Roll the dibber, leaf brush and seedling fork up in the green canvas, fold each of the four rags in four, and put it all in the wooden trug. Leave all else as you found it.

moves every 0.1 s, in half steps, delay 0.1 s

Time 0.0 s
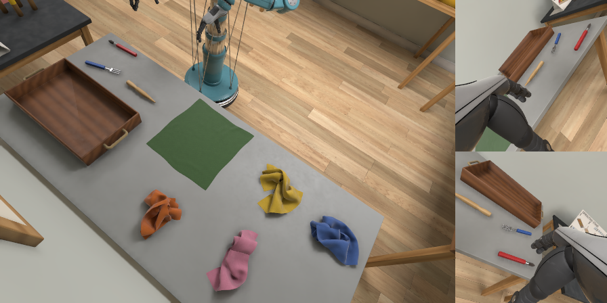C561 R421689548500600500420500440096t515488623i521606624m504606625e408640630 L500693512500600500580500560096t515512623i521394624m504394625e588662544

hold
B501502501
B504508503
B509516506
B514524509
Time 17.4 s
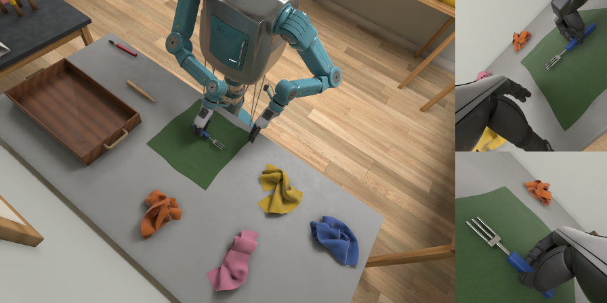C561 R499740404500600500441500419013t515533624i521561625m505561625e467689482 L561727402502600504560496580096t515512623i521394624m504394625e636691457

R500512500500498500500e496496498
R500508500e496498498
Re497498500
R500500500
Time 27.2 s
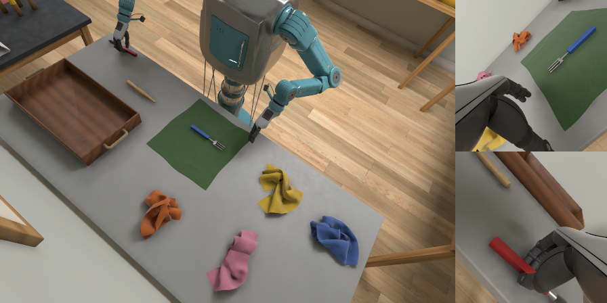C561 R386743531500600500452500412016t515531625i521562626m504561626e423636583 L561727402502600504560496580096t515512623i521394624m504394625e636691457

Rt501513496i500494498m500496498
Rt502517495i500491497m500494497
Rt501515495
Rt501515495i499490496m500494497
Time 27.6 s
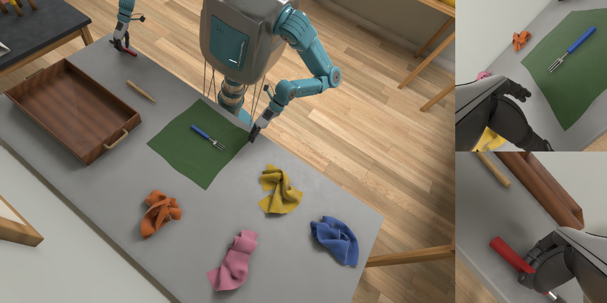C561 R386743531500600500452500412014t515532624i521561625m504561626e423636583 L561727402502600504560496580096t515512623i521394624m504394625e636691457

hold
Ri499491497
Rm501494498
hold
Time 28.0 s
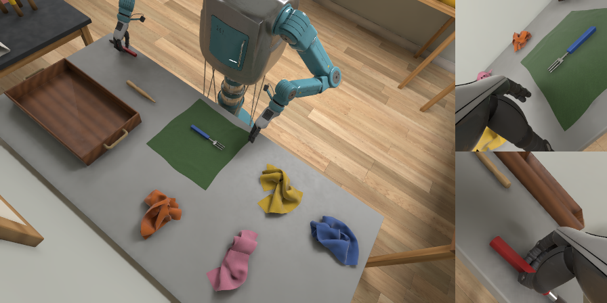C561 R386743531500600500452500412013t515532624i521560625m504560625e423636583 L561727402502600504560496580096t515512623i521394624m504394625e636691457

R499496498
R504480492
R509462486500502500500
R513452480
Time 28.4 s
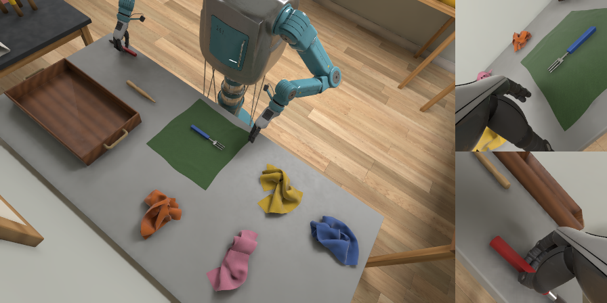C561 R386741531500600500452500412013t515533624i521561625m504561626e423635583 L561727402502600504560496580096t515512623i521394624m504394625e636691457

R513452475
R518464471
R521478469
R526486465
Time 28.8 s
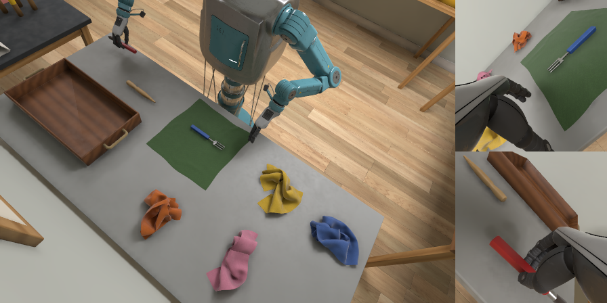C561 R389732526500600500451500413013t515533624i521561625m504561626e425628584 L561727402502600504560496580096t515512623i521394624m504394625e636691457

R530488460498502501500
R538490454
R541490448499502498500
R546490445
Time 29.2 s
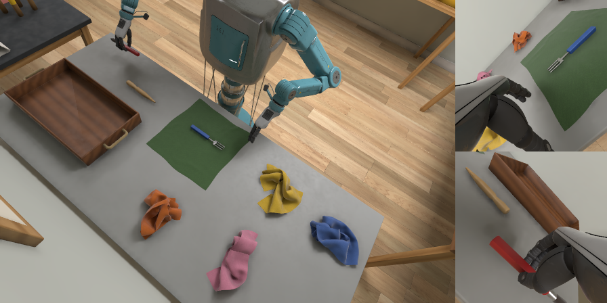C561 R396730518499600500450499413013t515533624i521561625m504561626e427632587 L561727402502600504560496580096t515512623i521394624m504394625e636691457

R549490439500502500500
R555492433
R558492431
R562492427
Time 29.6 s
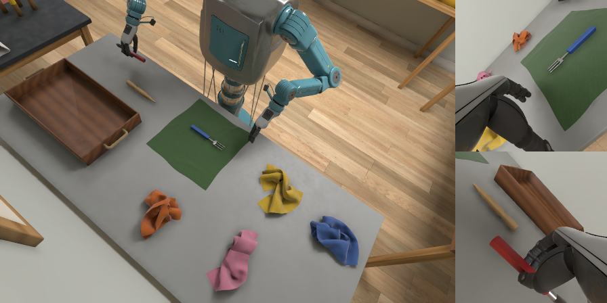C561 R406728505500600500449500414013t515533624i521561625m504561626e424637585 L561727402502600504560496580096t515512623i521394624m504394625e636691457

R566492425500502500500
R570494424
R572496422500502500500
R573496421
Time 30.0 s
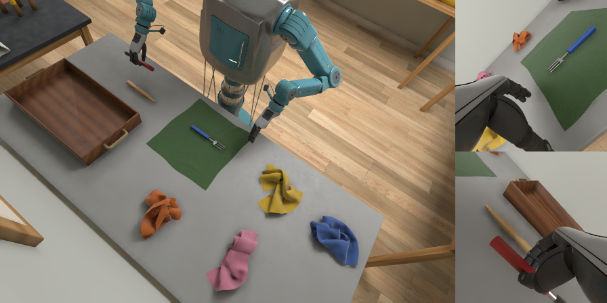C561 R420726490500600500448500415013t515533624i521561625m504561626e419648576 L561727402502600504560496580096t515512623i521394624m504394625e636691457

R573496421500502500500
R574498423e484572404
R573500424500502500500e491568396
R572500427
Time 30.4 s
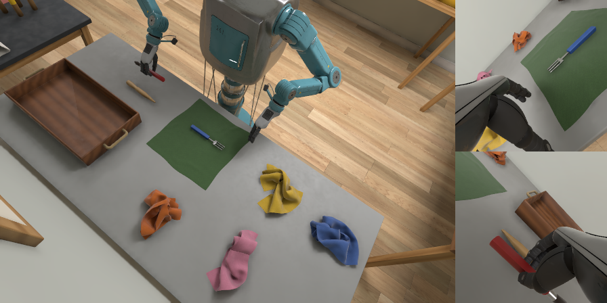C561 R435726474500600500447500415013t515533624i521561625m504561626e414664559 L561726402502600504560496580096t515512623i521394624m504394625e636691457

R574500428500502500500
R575500427
R578502425500502500500e532552384
R581504425500502500500e542544384
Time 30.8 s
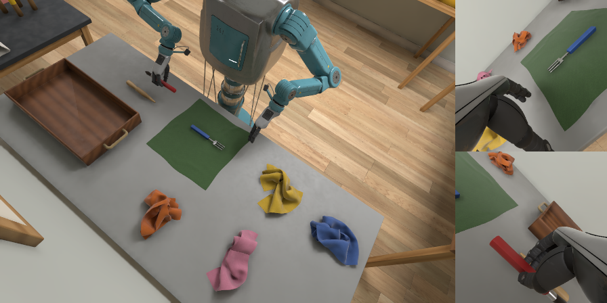C561 R450726459500600500446500416013t515533624i521561625m504561626e417677536 L561726402502600504560496580096t515512623i521394624m504394625e636691457

R581504425e552538390
R581504428498502501500e558534398
R579504429500504500500e563526404
R576506432e566520412
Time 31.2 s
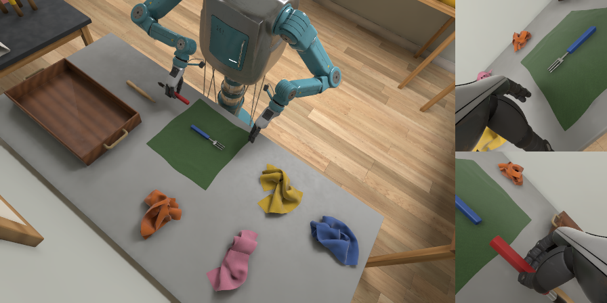C561 R467727443500600500444500417013t515533624i521561625m504561626e427685513 L561727402502600504560496580096t515512623i521394624m504394625e636691457

R574508433e566512422
R571508438497502500500e566508432
R568506440497502500500e567504439
R561508445t500514496i500490497e563502447
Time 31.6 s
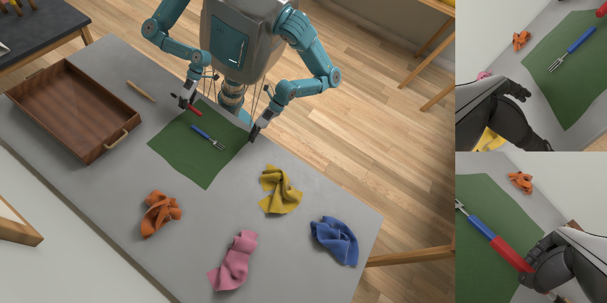C561 R483728429500600500443500418013t515533624i521561625m504561626e441688496 L561726402502600504560496580096t515512623i521394624m504394625e636691457

R557508449500502500500e560500454
R552510453e553492457
R548508458e544478456
R542508463497502500500e538478464
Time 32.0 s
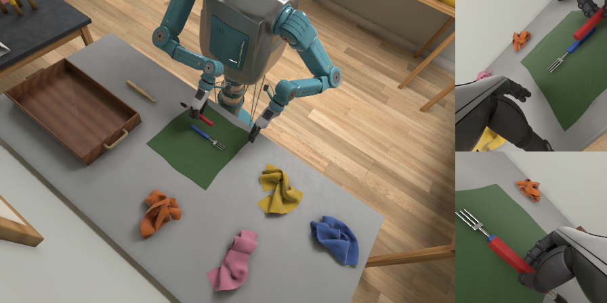C561 R495730419500600501442500419013t515532624i522560625m504560626e454688486 L561727402502600504560496580096t515512623i521394624m504394625e636691457

R536510468
R531514471
R527516477
R524518479500500500500
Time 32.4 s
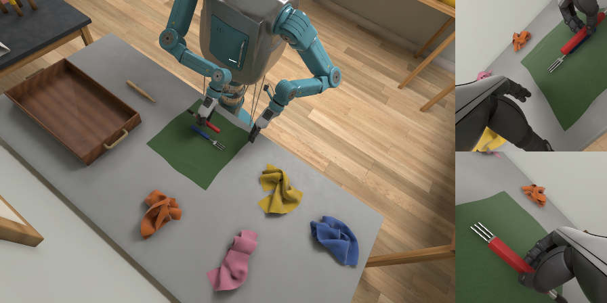C561 R503732411500600500441500419013t515532624i522560625m504560626e462685480 L561727402502600504560496580096t515512623i521394624m504394625e636691457

R521520481
R518522484
R513522487
R510514493
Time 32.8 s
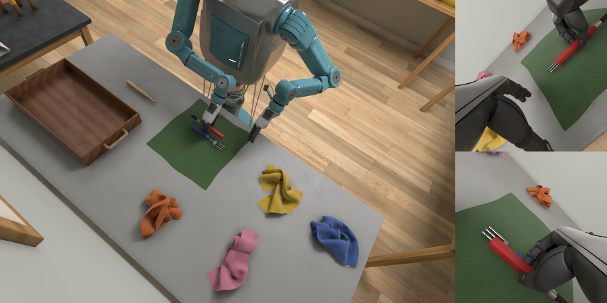C561 R508736407500600500441500419013t515532624i522560625m504560626e469685478 L561727402502600504560496580096t515512623i521394624m504394625e636691457

Rt502515495
hold
hold
R500502500
